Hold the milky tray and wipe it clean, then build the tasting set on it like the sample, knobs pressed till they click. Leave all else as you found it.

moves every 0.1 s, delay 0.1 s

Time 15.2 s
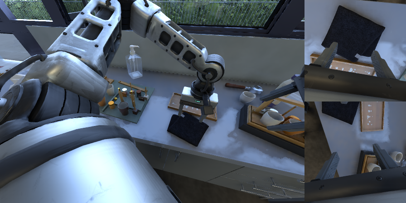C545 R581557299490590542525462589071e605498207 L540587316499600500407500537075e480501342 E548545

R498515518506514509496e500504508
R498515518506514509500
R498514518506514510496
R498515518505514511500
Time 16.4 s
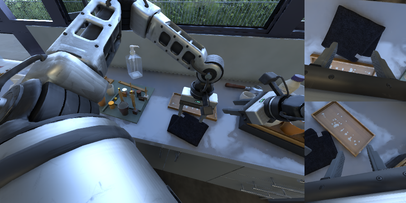C545 R578577323484570570586476544046e605510222 L540587316500600500407500537075e480501342 E548545

R499516516505511514495e503526507
R499516515504511514500e506535502
R500517513504510514500e505537501
R500518511503507510500
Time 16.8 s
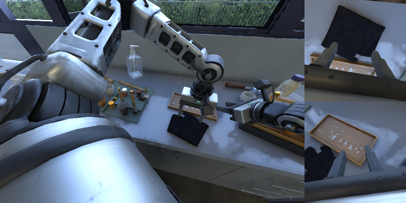C545 R578584330482561577596493528041e606523224 L540587316500600500407500537075e480501342 E548545

R500517507502504506500
R499510504502502503500
R500504502501501501500
hold
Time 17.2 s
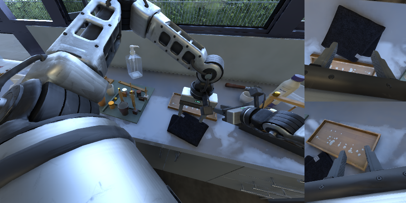C545 R577590333481557580597500523041e606531225 L540587316500600500407500537075e480501342 E548545

R500500500
hold
hold
R500509500 L501514503500500500489
R500518500 L503529507500500500485e504524508
